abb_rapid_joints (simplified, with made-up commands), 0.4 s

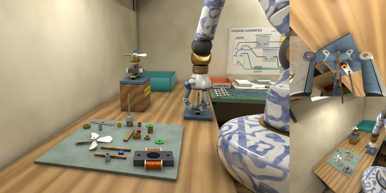R joints 35 28 -13 124 13 29 -6, 324 -269 34, 1 0 -100, 63 -77 1, 8, tips 0 -11 131, 11 6 132, -10 6 132. Torso joints 491. Base. Camera 211 558 290, 37 -90 -24, -92 -38 -1
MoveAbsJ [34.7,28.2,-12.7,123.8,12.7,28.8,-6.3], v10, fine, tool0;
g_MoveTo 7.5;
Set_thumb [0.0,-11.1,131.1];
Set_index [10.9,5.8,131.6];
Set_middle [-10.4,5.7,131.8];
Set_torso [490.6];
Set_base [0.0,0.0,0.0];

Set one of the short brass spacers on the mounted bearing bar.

g_MoveTo 9.8;
Set_thumb [0.0,-12.2,131.2];
Set_index [12.0,6.9,131.8];
Set_middle [-11.5,6.6,132.0];
Set_base [0.0,0.1,0.0];
